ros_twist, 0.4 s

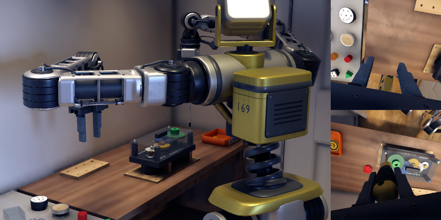R 431 -101 283, 0 -1 -100, -74 67 -1, 33. L 329 315 188, 0 0 -100, 37 -93 0, 46. Base. Camera -969 861 600, 83 -51 -24, -52 -85 0

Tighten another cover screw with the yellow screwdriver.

right_twist: {linear: {x: -0.046, y: 0.098, z: 0.020}, angular: {x: 0.00, y: 0.00, z: 0.99}}
right_gripper: {position: 0.023}
left_twist: {linear: {x: 0.000, y: 0.000, z: 0.000}, angular: {x: 0.00, y: 0.00, z: 0.00}}
left_gripper: {position: 0.046}
cmd_vel: {linear: {x: 0.000, y: 0.000}, angular: {z: 0.000}}
